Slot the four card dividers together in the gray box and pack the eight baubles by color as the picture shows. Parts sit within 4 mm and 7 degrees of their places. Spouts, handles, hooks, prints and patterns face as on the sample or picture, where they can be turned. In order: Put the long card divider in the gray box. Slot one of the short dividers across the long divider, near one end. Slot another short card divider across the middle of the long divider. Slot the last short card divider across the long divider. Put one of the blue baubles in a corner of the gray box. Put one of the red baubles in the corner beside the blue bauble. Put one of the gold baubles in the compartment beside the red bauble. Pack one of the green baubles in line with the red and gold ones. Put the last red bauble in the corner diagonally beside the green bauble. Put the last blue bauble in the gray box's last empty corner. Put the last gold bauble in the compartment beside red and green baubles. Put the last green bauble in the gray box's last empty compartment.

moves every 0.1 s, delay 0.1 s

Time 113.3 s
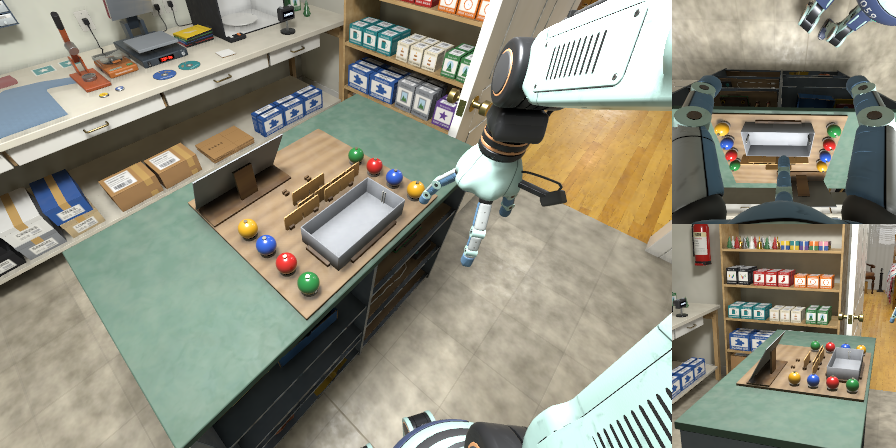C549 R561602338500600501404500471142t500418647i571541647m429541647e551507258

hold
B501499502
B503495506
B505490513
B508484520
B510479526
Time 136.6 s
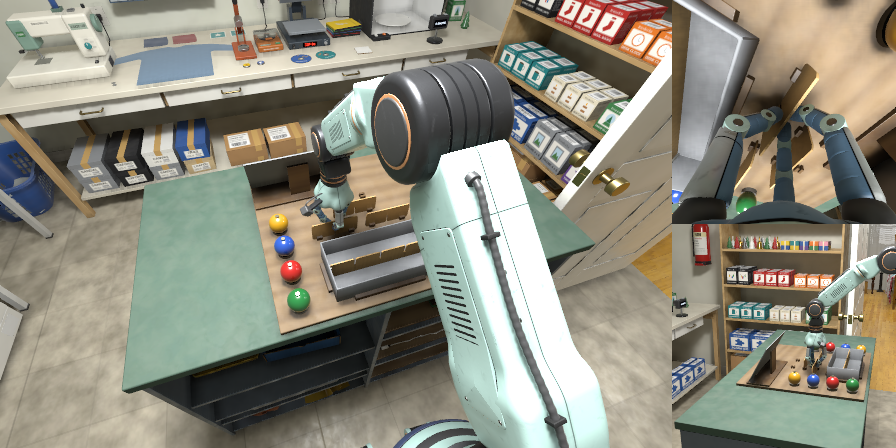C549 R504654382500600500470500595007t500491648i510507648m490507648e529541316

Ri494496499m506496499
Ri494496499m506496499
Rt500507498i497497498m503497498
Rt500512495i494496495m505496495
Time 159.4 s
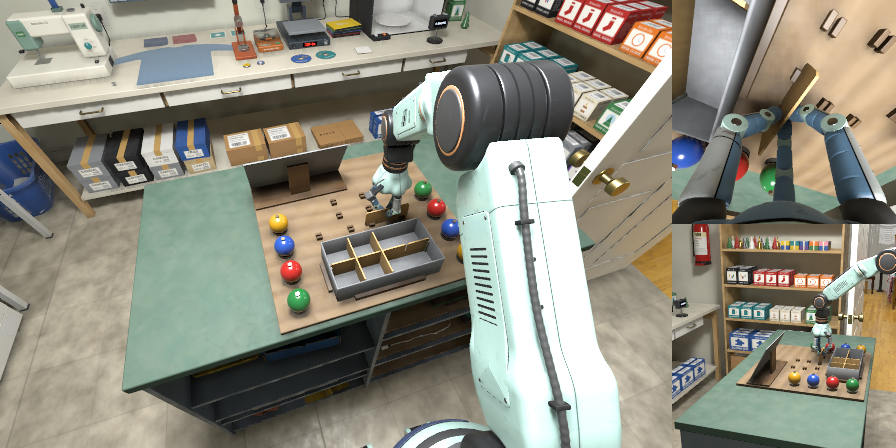C549 R539653393500600500470500595006t500489647i511506646m492506647e546542320

R500468499t500510495i490493495m510493494
R501461496499498500500t500510495
R502461492500495500500i493494496m508493495
R504474486500483500500t500509495
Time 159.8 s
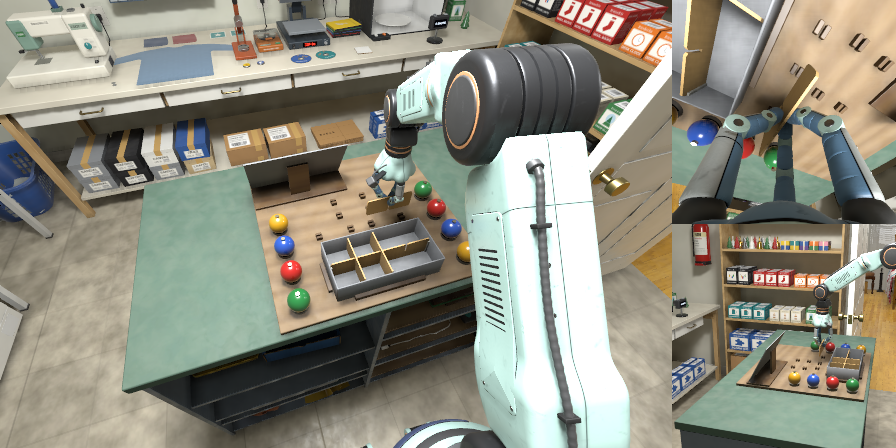C549 R540639392500600500468500595001t500491647i507505645m494505646e546535314

R505488481500470501500
R505496478501463501500i494494495m507492494
R506498477501463500500
R506499475501463499500
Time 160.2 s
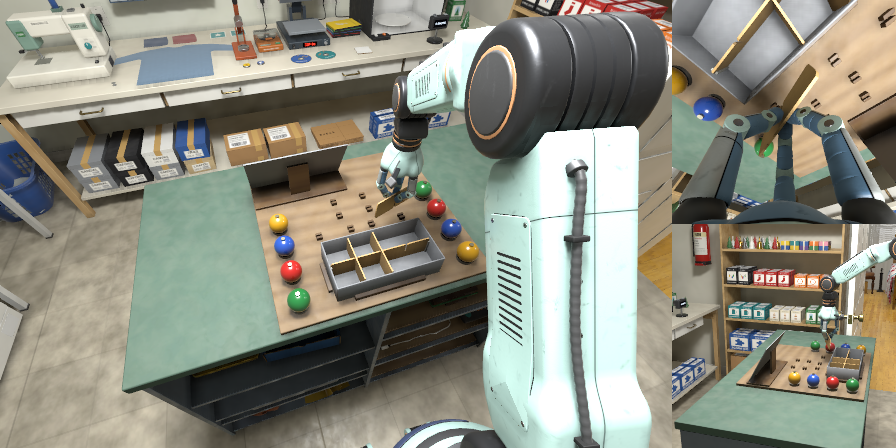C549 R542633384499600502430498572001t500491647i507505645m494505646e548527306

R506500474501463500500i492495495m508494494
R506500475501464500500
R506501476501463499500
R505501479501462499500
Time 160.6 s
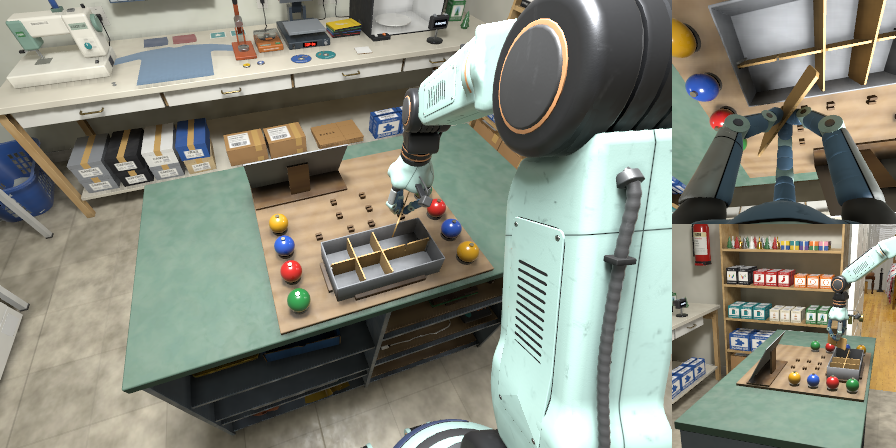C549 R544633373499600503403498524001t500491646i507506645m494505645e549521298

R504501483501464499500
R504502483500471499500
R504504482500479499500
R503506486500489500500
